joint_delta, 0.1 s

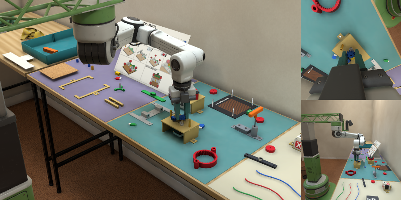R joints -39 82 103 127 -76 -84 31, 610 -127 102, 0 0 -100, -86 51 0, 26. Torso joints 459. Base. Camera -407 -1126 934, 57 67 -47, 75 -66 -3

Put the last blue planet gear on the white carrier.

R500495507497508503501474 B500500500
